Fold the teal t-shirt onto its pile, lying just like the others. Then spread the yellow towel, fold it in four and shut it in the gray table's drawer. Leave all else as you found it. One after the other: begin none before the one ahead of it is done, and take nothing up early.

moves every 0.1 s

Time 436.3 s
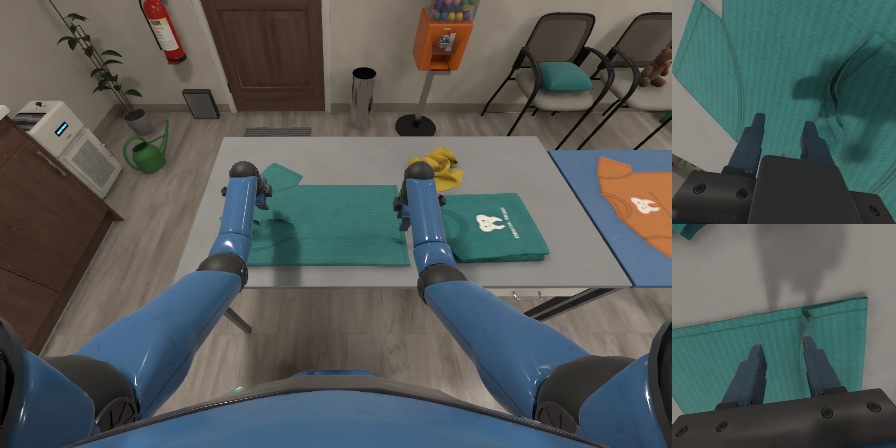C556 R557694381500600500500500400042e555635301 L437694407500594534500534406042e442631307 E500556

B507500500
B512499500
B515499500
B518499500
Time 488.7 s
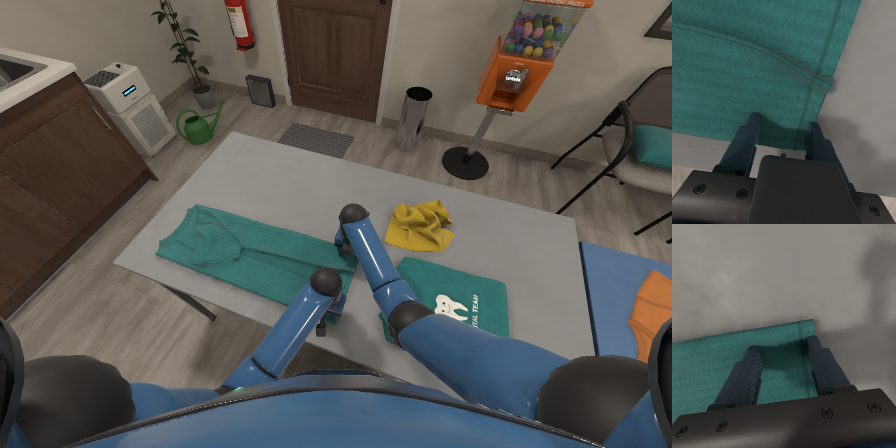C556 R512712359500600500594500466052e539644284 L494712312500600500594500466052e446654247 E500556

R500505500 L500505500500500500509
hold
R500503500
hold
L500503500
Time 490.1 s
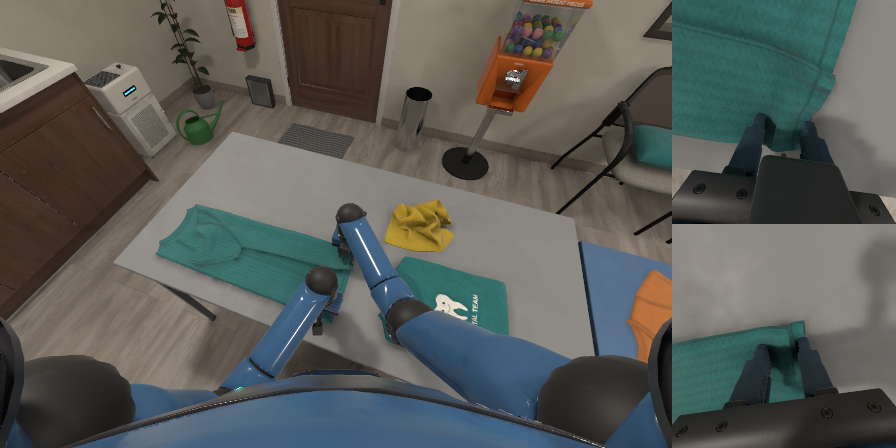C556 R510712361500600500594500466032e538643286 L492712313501600500594499466042e446654247 E500556

R496503501500500500490 L495503502500500501490
R496503501500500500490 L495503502
R496503501499500500490 L495503501500500500490
R496503501500500500490 L495503501500500500490
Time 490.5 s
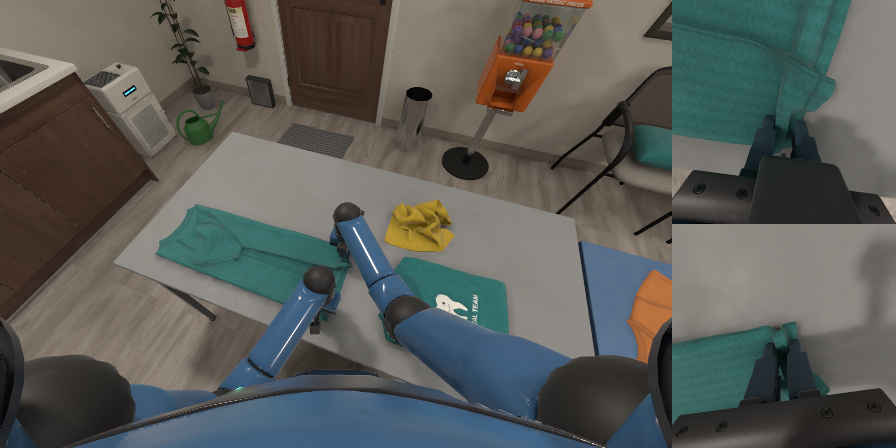C556 R508712361501600500594499466014e537643288 L490712314501600500594499466022e446655247 E500556

R496503501500500501493 L496503501500500500490
R497503501500500501493 L496503501499500501490
L497503500499500501493
R499503500 L498503500500500500493
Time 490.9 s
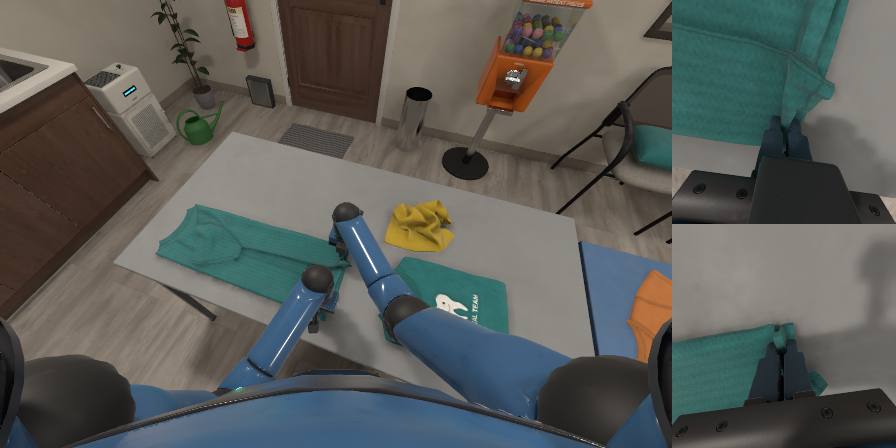C556 R508712361500600500594500466009e536642288 L489712314500600500594500466009e446655247 E500556

L499503500500500500495
L499503499500500501495
hold
hold
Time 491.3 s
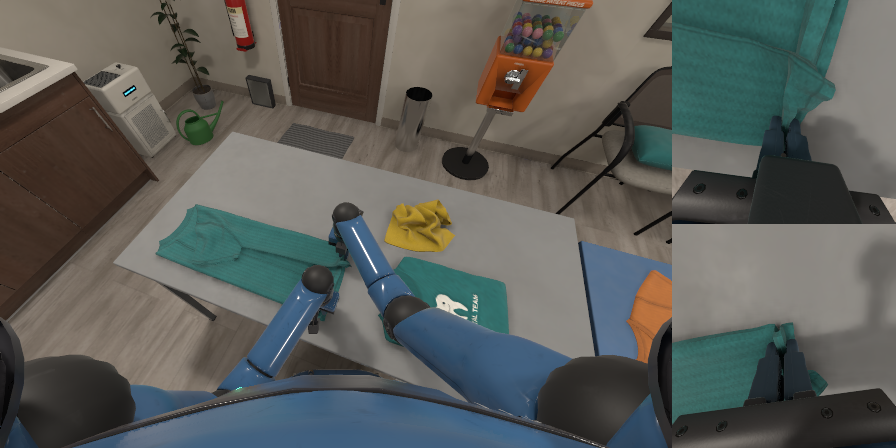C556 R508712361500600500594500466009e536642288 L489712314500600501594500466008e445655247 E500556

L499503500499500500500
hold
R499502500
R499500500 L498500500500500500500
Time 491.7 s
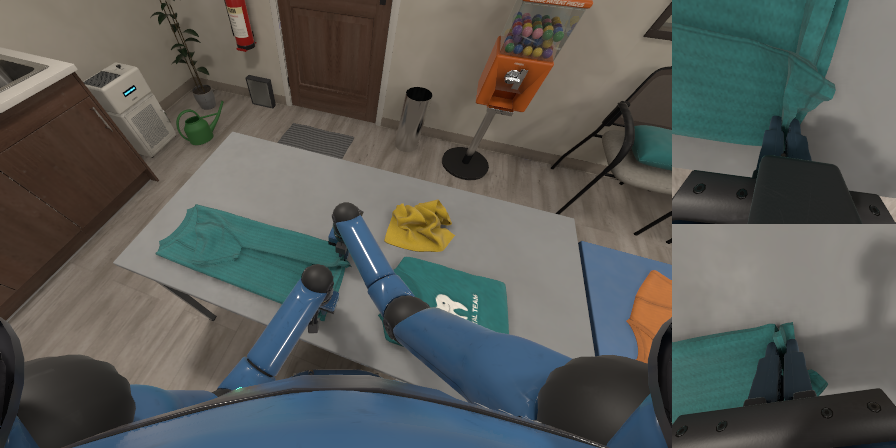C556 R507712361500600500594500466008e536642288 L489712314500600500594500466008e446654247 E500556

R498498501 L497497500501500500500
R497494501501500500500 L497495500
R496490501 L498492500501500500500
R497490501501500500500 L497489501
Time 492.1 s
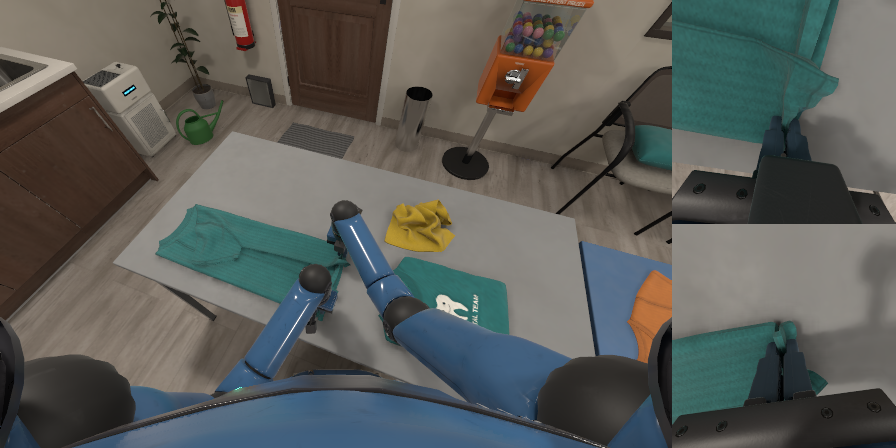C556 R506709361500600501594500466008e536643287 L488709314501600502594500466008e445654245 E500556

R497489501502500501500 L496488501501500499500
R497489501502500501500 L497489501502500499500
R497489501 L497490501
R497490501501500500500 L497491501501500500500
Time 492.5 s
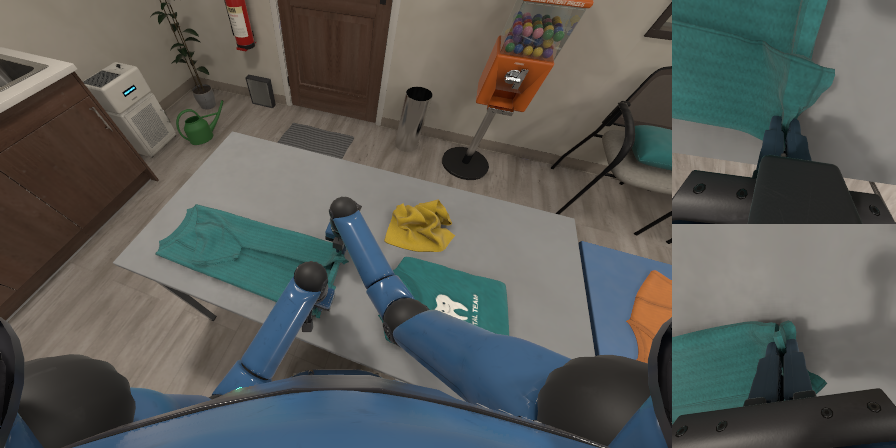C556 R505704362499600504594502466008e536643286 L487704314502600504594500466008e444654244 E500556

R497492501 L497492501501499500500
R498495500501500500500 L498494500
R499496501 L499496500
hold
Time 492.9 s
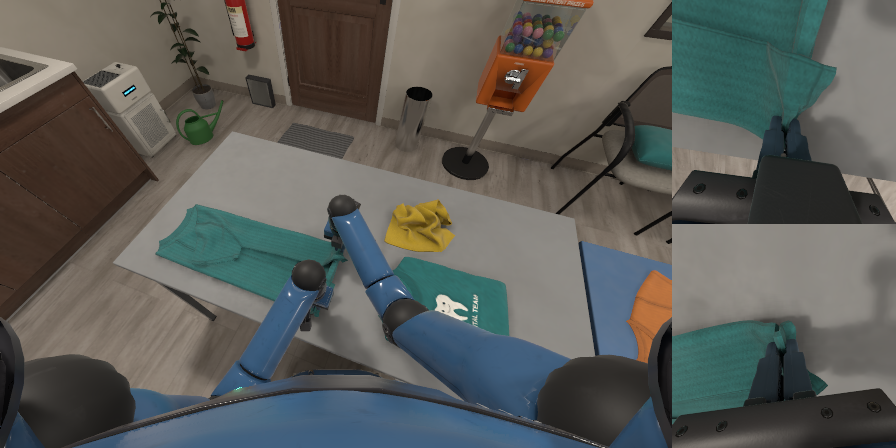C556 R504702362499600505594502466008e536643286 L486702315502600504594500466008e444654244 E500556

hold
hold
hold
R499497500501499500500 L499497500501500499500
R498493500 L498494500
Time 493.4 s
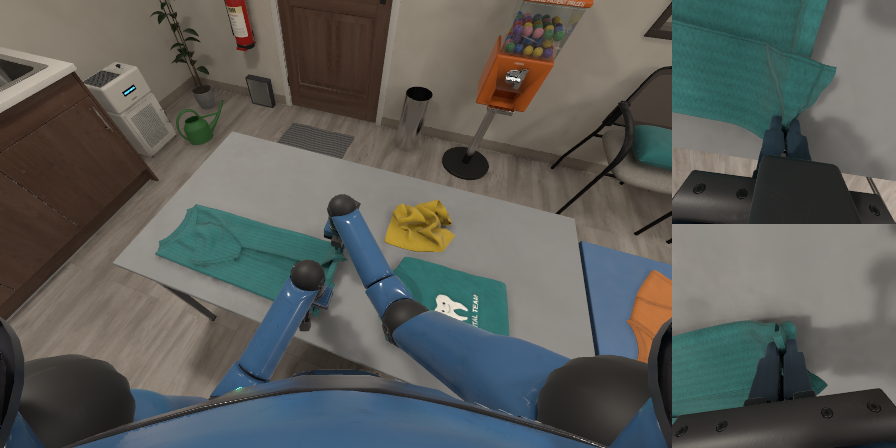C556 R504701362499600506594503466008e536643285 L485701315503600505594499466008e444654243 E500556

R497490500502500500500 L497490500502500500500
R496487502503500500500 L496487501502500500500
R495485502503500499500 L495485502503500499500
R494483502503500499500 L495484502503500499500
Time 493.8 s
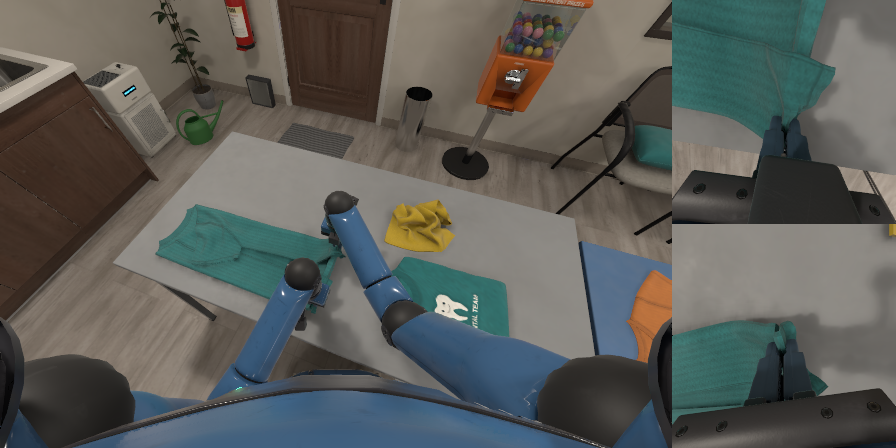C556 R502695363500600510594503466008e535643285 L484695315504600509594500466008e443654242 E500556

R494483502503500500500 L494483502502500499500
R494484502502500500500 L493483502502500499500
R492485503502500499500 L492485502502500499500
R491485503502500499500 L491486503502500500500
